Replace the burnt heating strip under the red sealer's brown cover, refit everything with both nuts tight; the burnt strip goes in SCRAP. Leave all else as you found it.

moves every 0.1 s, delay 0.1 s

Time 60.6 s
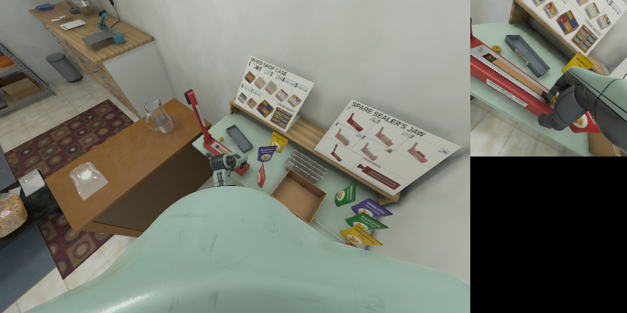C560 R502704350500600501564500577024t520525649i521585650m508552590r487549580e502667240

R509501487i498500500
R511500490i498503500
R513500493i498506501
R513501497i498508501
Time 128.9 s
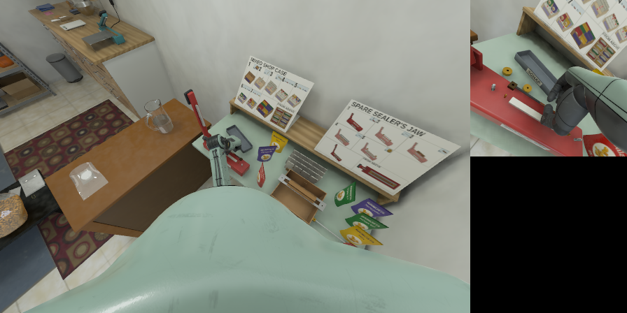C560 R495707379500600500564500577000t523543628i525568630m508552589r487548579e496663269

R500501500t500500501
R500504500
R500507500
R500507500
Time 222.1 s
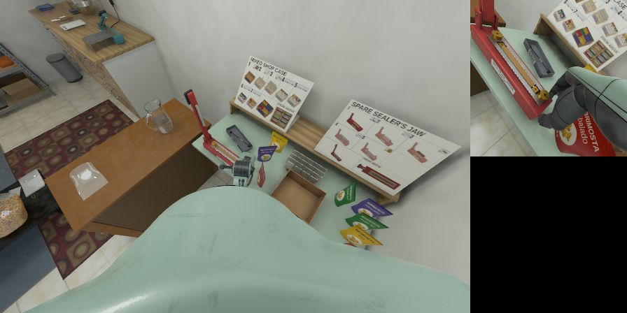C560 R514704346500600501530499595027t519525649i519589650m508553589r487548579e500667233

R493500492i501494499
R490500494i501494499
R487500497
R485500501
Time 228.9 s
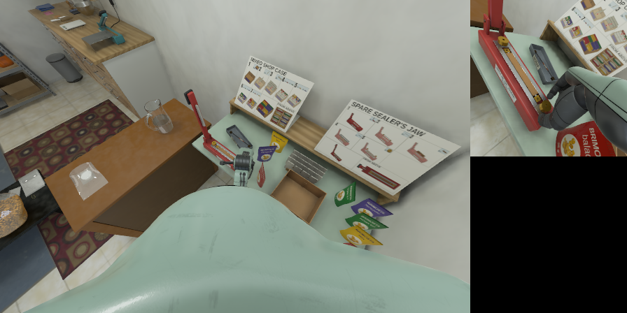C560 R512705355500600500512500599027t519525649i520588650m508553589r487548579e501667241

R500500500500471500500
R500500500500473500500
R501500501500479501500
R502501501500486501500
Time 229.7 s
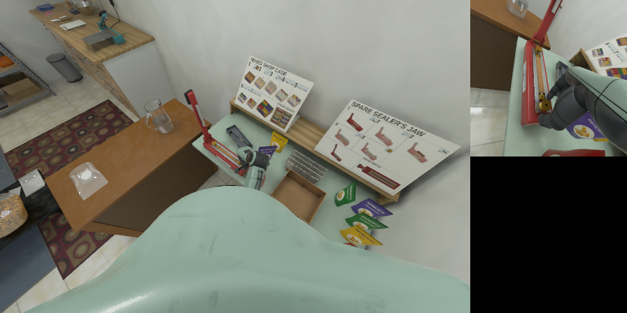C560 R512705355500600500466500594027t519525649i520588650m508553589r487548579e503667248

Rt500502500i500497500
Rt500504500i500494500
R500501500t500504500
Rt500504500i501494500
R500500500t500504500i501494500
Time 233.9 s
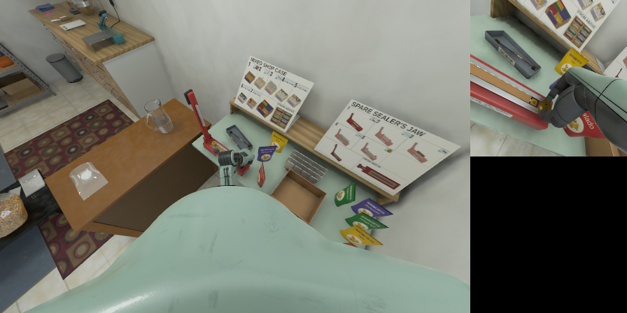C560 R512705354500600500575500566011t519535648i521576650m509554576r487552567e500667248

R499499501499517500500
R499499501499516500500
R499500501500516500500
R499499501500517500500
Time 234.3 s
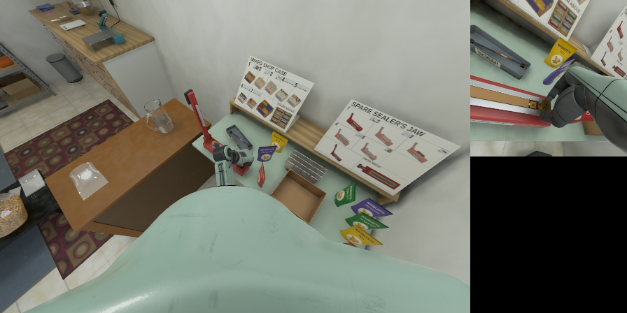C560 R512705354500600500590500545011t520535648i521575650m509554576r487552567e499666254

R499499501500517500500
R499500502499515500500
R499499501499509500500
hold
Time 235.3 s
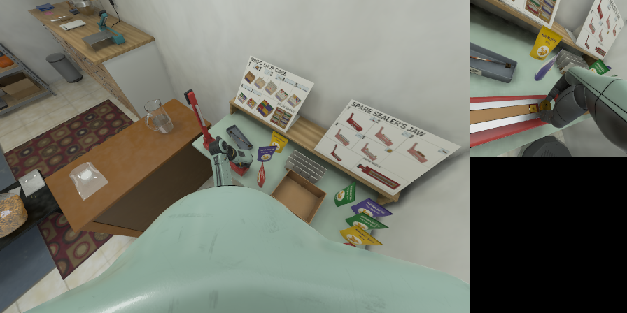C560 R512705355500600500598500522014t519533649i520578650m509554576r487552567e498665261

Ri500500499
Rt501497500i500503500
Rt500493500i499508500m500500502r500498504
Rt500492500i499510500m500498508r500499506
Rt500495500i499506500m500498509r500499506
Rm499499509r500499506
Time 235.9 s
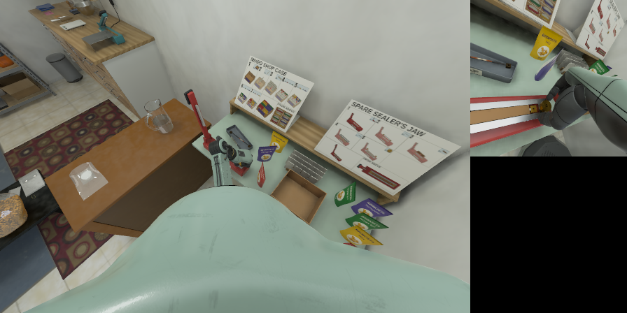C560 R512705355500600500598500522025t519525649i520587650m509553581r487551572e498665261

Rm499500506r500498505
Rm500500503r500498505
Rm500501502
hold
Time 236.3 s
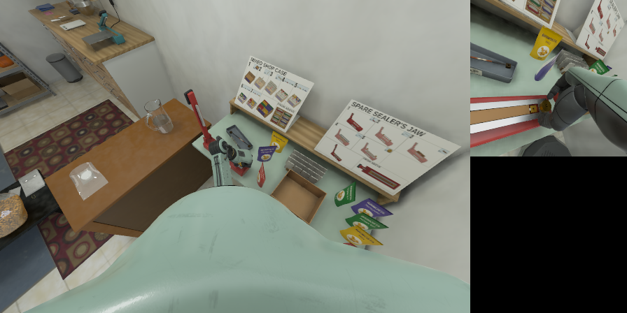C560 R512705355500600500598500522026t520524649i519588650m508552588r487548579e498665261

hold
R500500500500483500500
R500500500500466500500
R500500499501462500500
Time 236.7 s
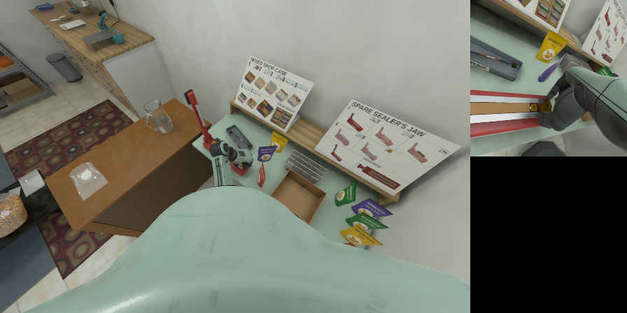C560 R512705355500600499589500545027t520524649i519588650m508553589r487548580e499666254

R500499499501464500500
R500500499501467500500
R500500500501468500500
R501500500501469500500
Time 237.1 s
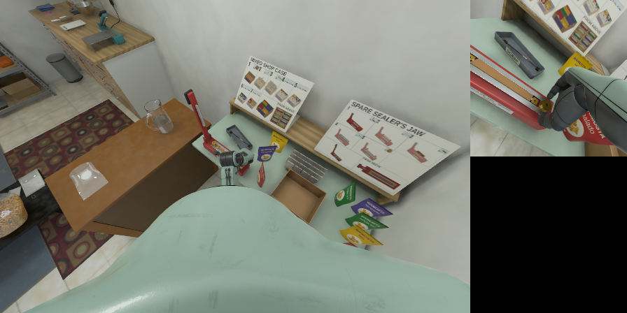C560 R512705355500600499554500584027t520524649i519588650m508553589r487548580e501667243

R501499500501471501500
R500499500501472501500
R500500500500471500500
R500500500500471500500
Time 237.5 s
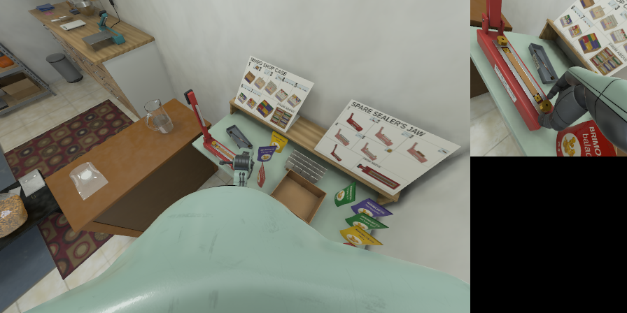C560 R512705355500600500512500599027t520524649i519588650m508553589r487548580e501667242

R500500500500472501500
R501500500500473501500
R502500501500478500500
R501500501500485500500
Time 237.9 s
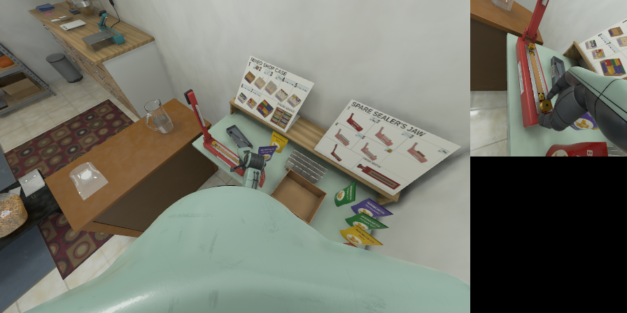C560 R512705355500600500472500596027t520524649i519588650m508553589r487548580e503667246

R500499501500493501500
R500500500500498501500
R500500500500500500500
hold
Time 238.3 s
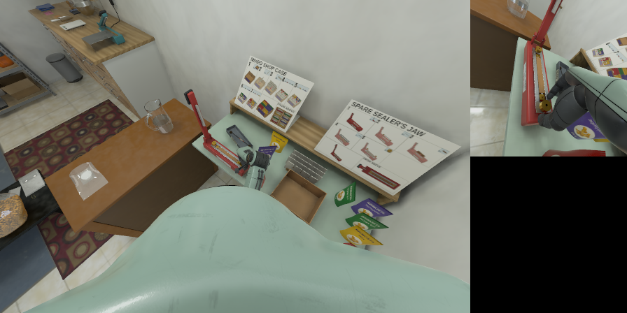C560 R512705355500600500466500594027t520524649i519588650m508553589r487548580e503667248

R500500500t500502500i500497500
Rt500505500i501494500
Ri501494500
Rt500504500i501494500
Rt500503500i500494500
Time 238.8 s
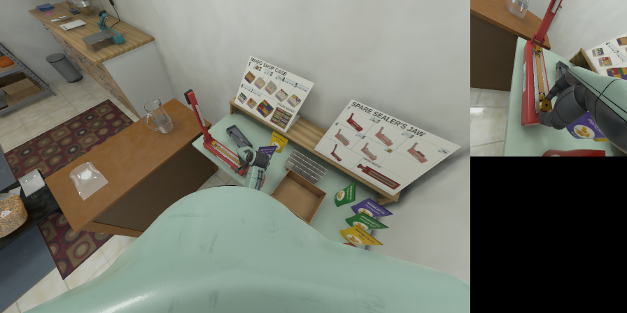C560 R512705355500600500466500594019t520529649i521581650m508553589r487548580e503667248

Rt500503500i500494500
Rt499504500i500494500
Rt500504500i500499499
Rt500504500i500500499
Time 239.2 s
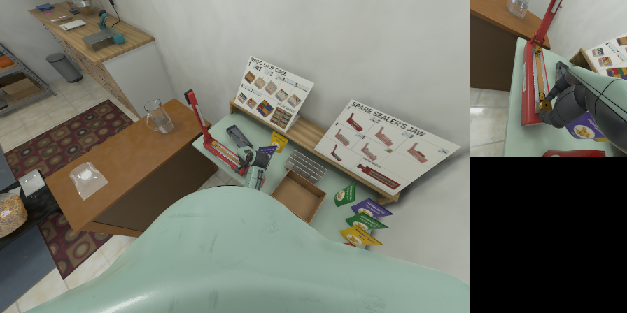C560 R512705355500600500466500594013t519534649i520578650m508553589r487548580e503667248

Rt500501500i501496499
Rt501505499i502489498m500499499r500500499
Rt501511497i503483496m500500496r500500496
Rt501515495i503480494m500500496
Rm500500496r500500496
Rm500500496r500500497
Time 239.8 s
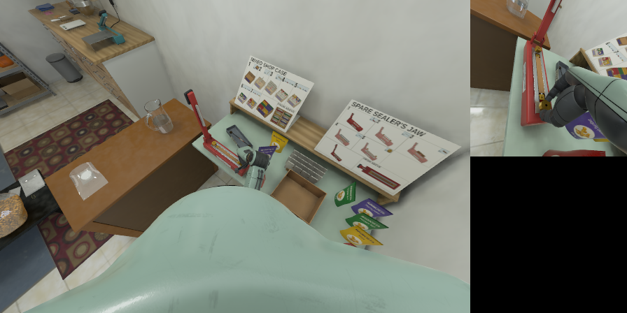C560 R512705355500600500466500594010t519535648i521576650m508553586r487548576e503667248

Rm500500496r500500497
Rm500500496r500501497
Rt502515496m500500496r500501497
hold
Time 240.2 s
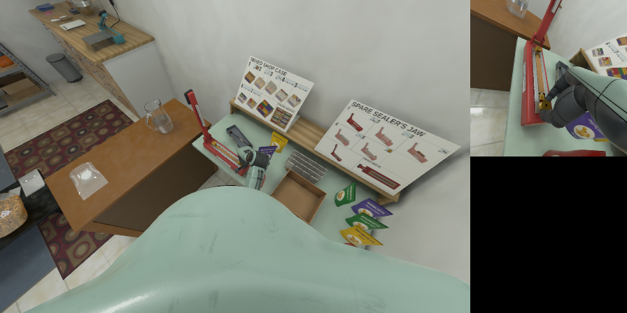C560 R512705355500600500466500594010t519535648i521576650m508553580r487549572e503667248

Rm500500497r500501497
hold
R500500499500501500500m500501498r500501498
R500499499500507500500
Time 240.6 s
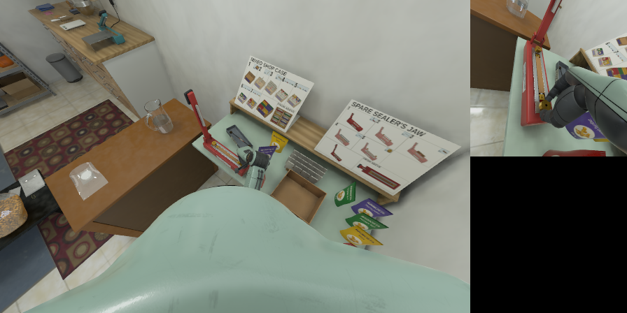C560 R512705355500600500466500594010t519535648i521576650m508553577r487550569e503667248

R500499499500514500500r499502499
R500500499500516500500
R500499499500517500500
R500499499500517500500
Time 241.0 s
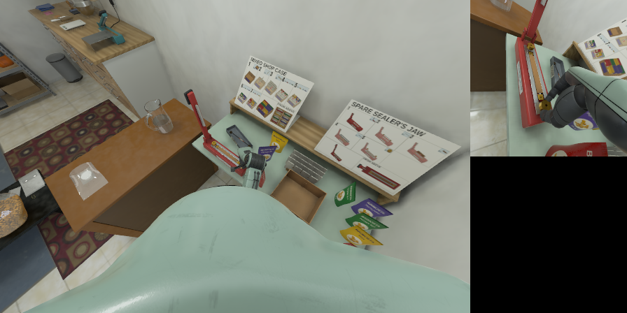C560 R512705355499600500486500599011t519535648i521576650m508554576r486552567e502667244

R499500499500517499500
R499499499500517499500
R500499499500517500500
R500500499500517500500t504515497i502482495
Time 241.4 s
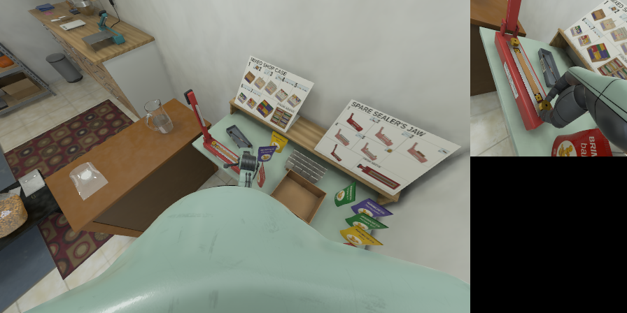C560 R512705355500600500512500599011t518535648i521576650m508554576r486552567e501667241

R499499499500517500500
R499499499500517500500
R499500499499517500500
R499500500499517500500
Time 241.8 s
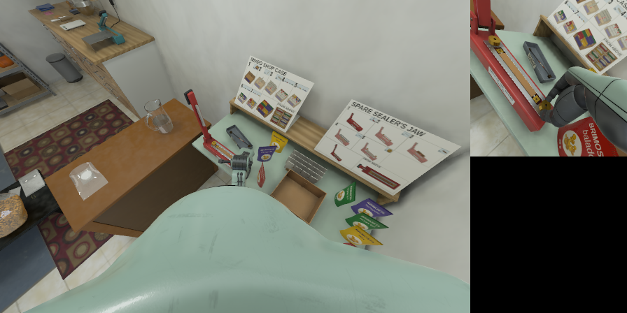C560 R512705355500600500538500593011t519535649i521576651m508554576r486552567e501667241

R499500500500517500500
R499500500500517499500
R499500500500517500500t505515495
R499500500500517500500
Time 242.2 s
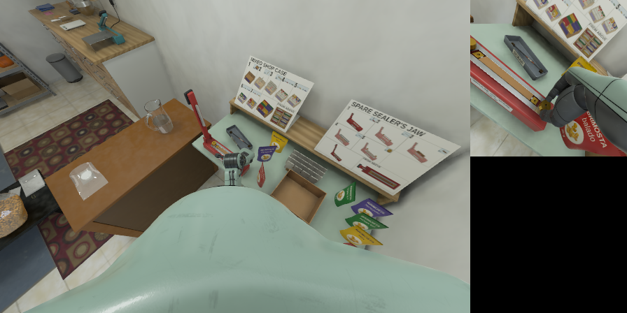C560 R512705355500600501560500580011t519535649i521575651m508554576r486552567e501667244

R499500500499517500500
R499500500499517500500
R499500500500517500500
R499500501500517500500
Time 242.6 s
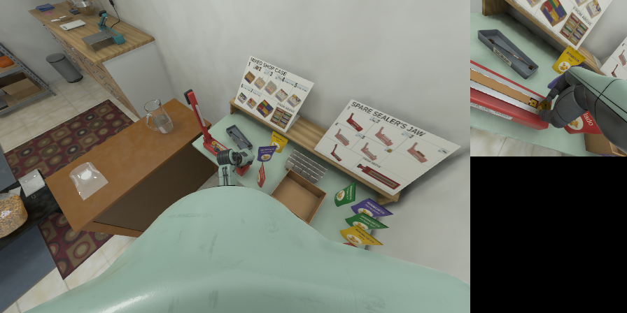C560 R512705354500600501579500561011t520534648i521575651m508554576r486552567e500667249

R498499501499517500500
R498500501499516500500
R499500501499516500500
R499499501500517500500
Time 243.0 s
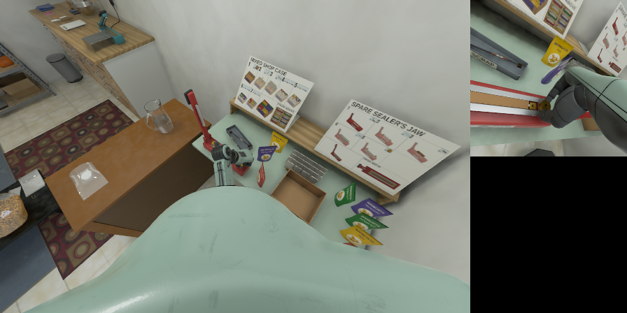C560 R512705354500600500592500539011t520534648i521575651m508554576r486552567e499666256

R499499501500516500500
R499499501499510501500
hold
R499499502500500500500
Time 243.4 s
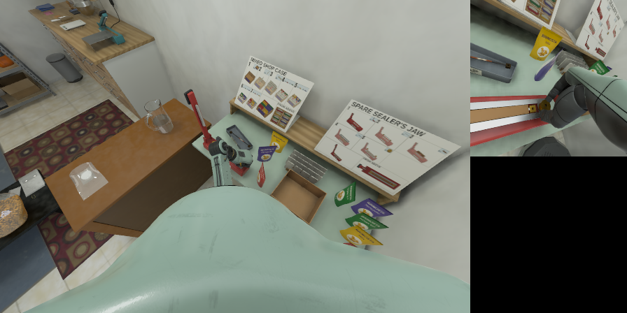C560 R512705354500600500598500521011t520534648i521575651m508554576r486552567e498665261

hold
hold
Rt501508499i501491498
Rt500499500i500499500
R499500501i500501500
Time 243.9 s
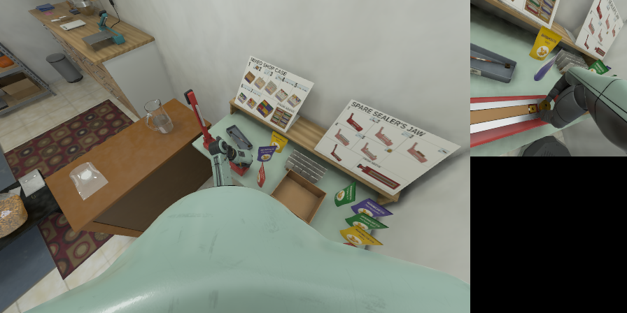C560 R512705355500600500598500522013t519533648i520577651m508554576r486552567e498665261

hold
Rt501500500
Rt501499500i500500499
Rt501495500i500504499m500500501r500500501
Rt500491500i499511499m500501504r500498505
Rt500492500i499511499m500498508r500499506
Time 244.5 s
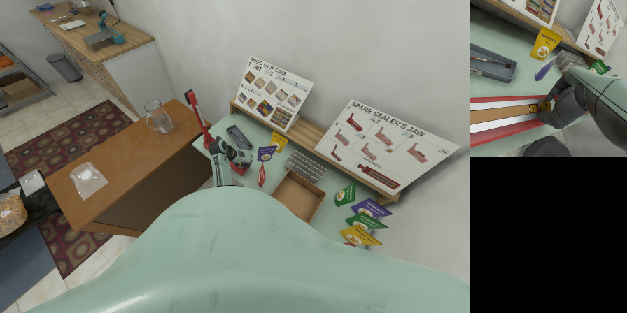C560 R512705355500600500598500522021t520528648i520583650m508554578r486551569e498665261

Rt499496500i499505500m500500507r500499506
Rm500500507r501499506
Rt500501500m500500506r501498505
Ri500499500m500500503r500498504
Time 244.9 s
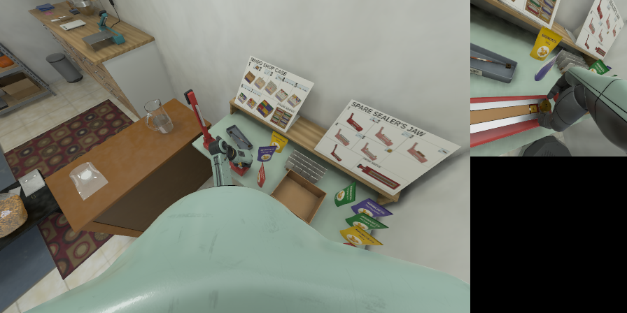C560 R512705355500600500598500522028t519524648i519588650m508553587r487549578e498665261

Rm500500502r500499502
Rm500500501
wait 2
R500500500500483500500
R500500500500465500500
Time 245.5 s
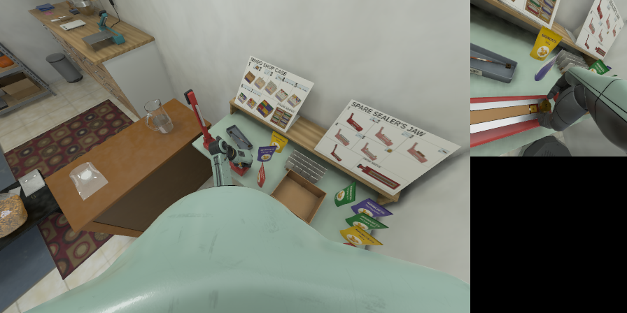C560 R512705355500600500595500532026t520525648i519588650m508553589r487548579e499666258

R501500499500461500500
R501499499501464500500
R500500500501467501500
R500500500501468501500
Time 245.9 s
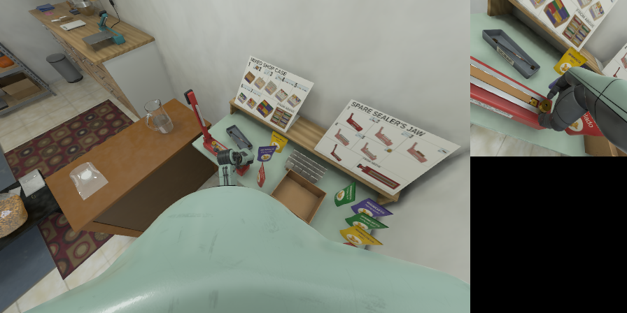C560 R512705355500600499563501577026t520525648i519588650m508553589r487548579e501667245

R500500500501469500500
R500499499501471500500
R500499499501472500500
R501500500501471500500
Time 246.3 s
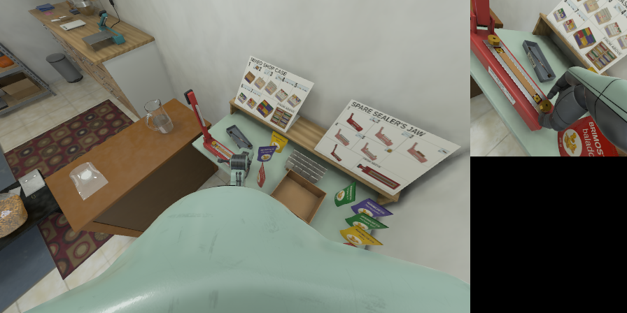C560 R512705355500600500522500597026t520525648i519588650m508553589r487548579e501667241

R501500500500471501500
R500500500500472501500
R500500500500473500500
R501500501500479500500
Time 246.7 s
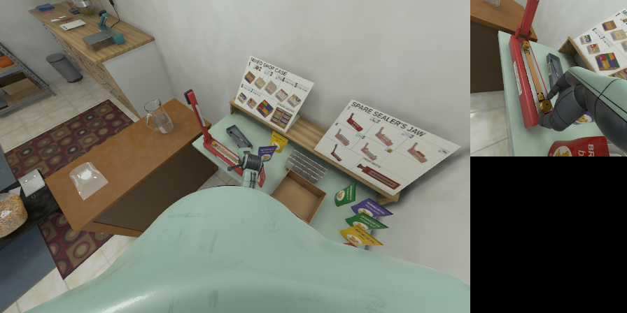C560 R512705355500600500479500598026t520525648i519588650m508553589r487548579e502667245

R501500502500486501500
hold
hold
R500500499500500500500
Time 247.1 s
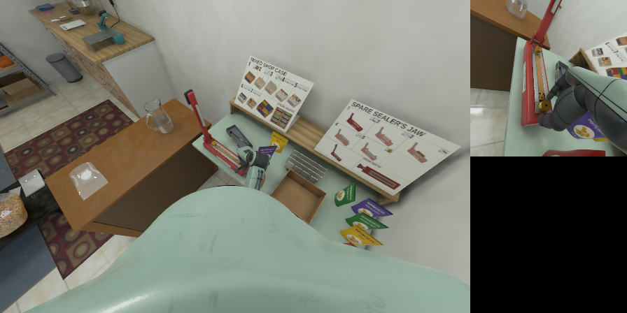C560 R512705355500600500467500594026t520525648i519588650m508553589r487548579e503667248

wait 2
Rt500501500i500498500
Rt500504500i501495500
R500501500
Rt500503500i500495500
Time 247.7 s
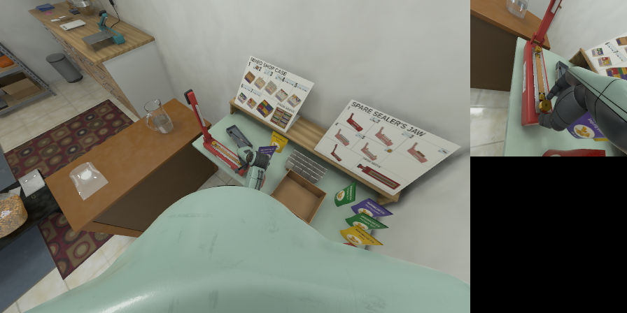C560 R512705355500600500466500594022t520527648i520585650m508553589r487548579e503667248

Rt500503500i500496500
Ri500495500
Rt500503500i501495500
Rt500503500i501495500
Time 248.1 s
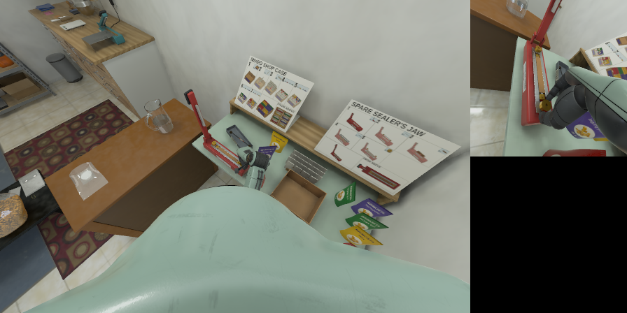C560 R512705355500600500466500594017t520530648i520579650m508553589r487548579e503667248

Rt500503500i499500500
Rt499503501i499501500
Rt500503501
Rt500504500
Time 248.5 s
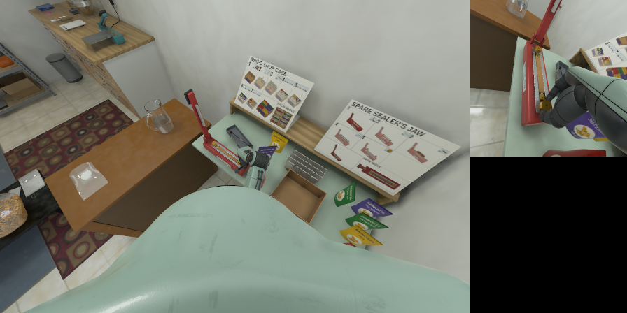C560 R512705355500600500467500594013t520534649i520579650m508553589r487548579e503667248

hold
Rt500507498i501492498m500499499r500500499
Rt501513496i502486496m500499496r500500497
Rt502517495i503482495r500500496
Rm500500496r500500496
Rm500500496r500500497
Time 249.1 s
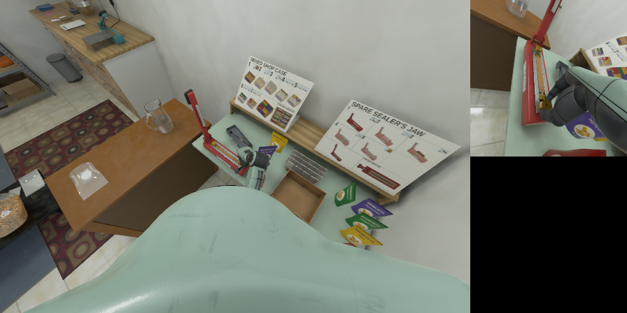C560 R512705355500600500466500594009t520536649i521577650m508552586r487548576e503667248

Rm500500496r500500497
Ri502484495m500500496r500501497
hold
R500499500500502500500m500500496r500501497
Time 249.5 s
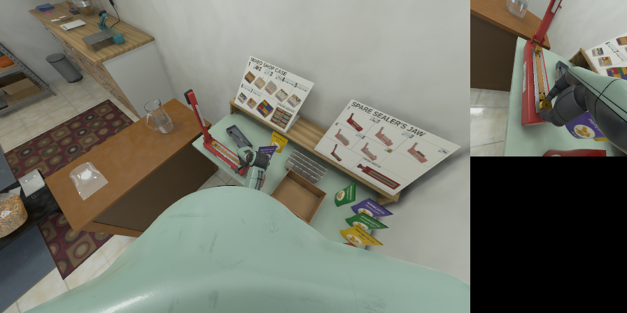C560 R512705355500600500466500594009t520536649i521577650m508552581r487549572e503667248

R500499500500508500500
R500499500500514500500m500501497r500501497
R500499500500516500500
R500499500500517499500
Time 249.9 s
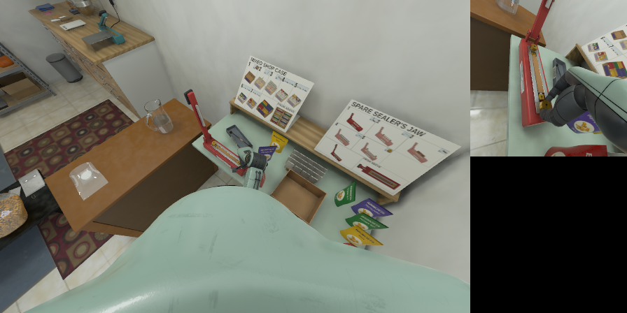C560 R512705355499600500481500598010t519536649i521577650m509553577r487550569e502667245

R500499500500517499500m500501499r500501499
R500499500500517500500
R500499500500517500500
R499499500500516500500
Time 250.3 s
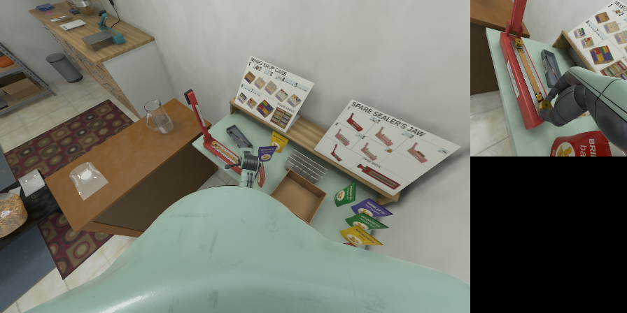C560 R512705355500600500507500600010t519536649i521577650m509554576r487551567e501667242

R499499500500516500500
R500499500500517499500
R500499500500517499500
R500500500500517500500
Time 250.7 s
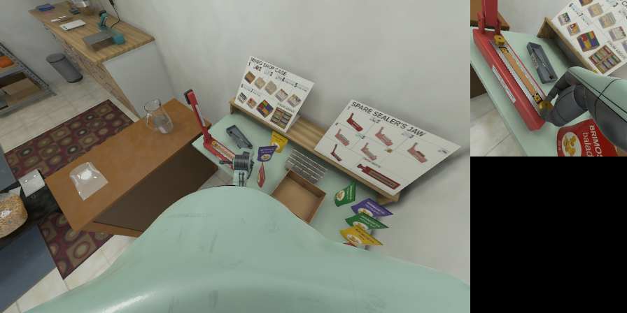C560 R512705355500600500533500595010t519536649i521577650m509554575r487551567e501667241

R500500500500517500500
R500499500500516500500
R500499500500516500500
R500499500500517500500t505515496i502487496
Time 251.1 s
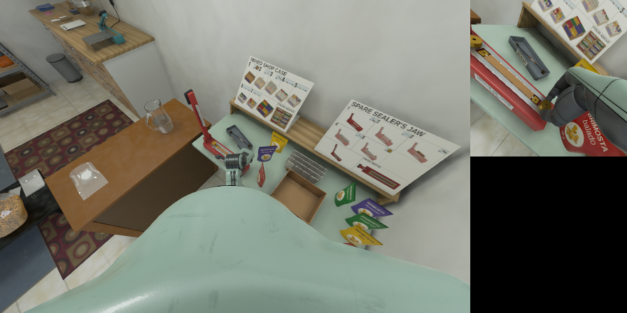C560 R512705355500600500555500583010t518536649i521577650m509554575r487551567e501667243

R499499500500517500500t505513497i502489497
R500500500499517500500t505515496i502487497
R500500500499517500500t505516496i502485496
R499499501499517500500t505517495
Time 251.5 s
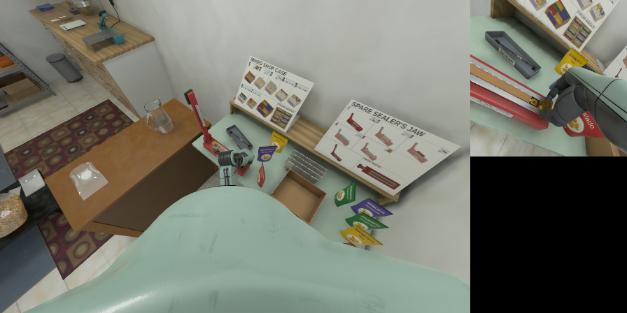C560 R512705355500600500575500566010t518536649i521577650m509554575r487551567e501667248

R499500501499517500500
R500500501500517500500t506517495
R500499500500516500500
R500499501499516500500
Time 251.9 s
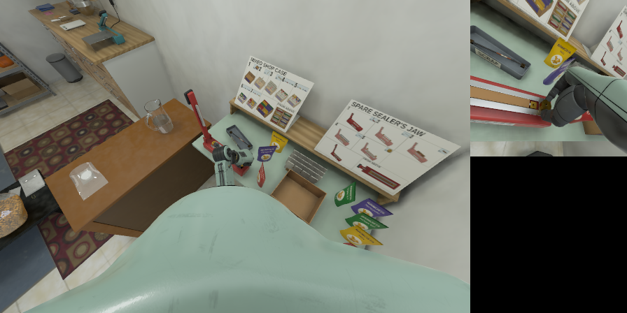C560 R512705355500600501590500544010t517536648i521576650m509554575r487551567e499666254

R500500501499517500500
R499500501499516500500
R500499501499509500500t509517495
hold
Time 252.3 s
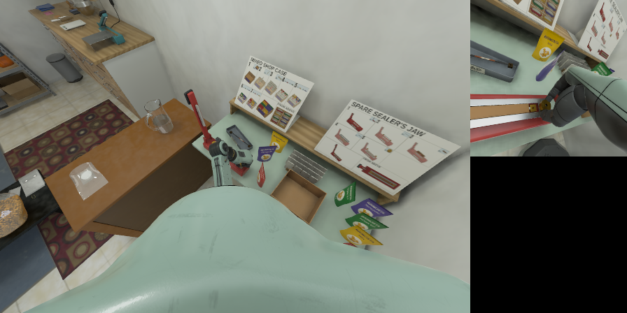C560 R512705354500600500598500522010t516536648i521576650m509554575r487551567e498665260

hold
R500500500500500500500
hold
hold
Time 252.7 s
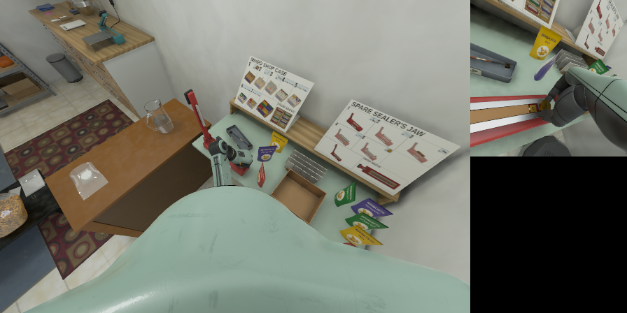C560 R512705354501600500598499521010t518536648i521576650m509554575r487551567e498665260

hold
Rt507514497i501489497
Rt503505499i501496499
Rt500499500i500501500
hold
Rt501500500i500501500
Rt501500500
Rt501498500i500502500
Rt502493500i499506500m500499503r500499503
Rt502490500i499509500m500499507r500499506
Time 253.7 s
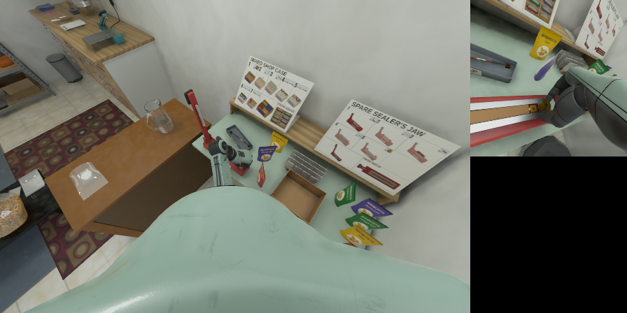C560 R512705354500600500598500521015t517532649i521579650m509554576r487551567e498665261

Rt501493500m500500507r500499506
Ri499503500m499500507r500499507
Rt501500500m499500506r500499506
Rm500499505r500499505
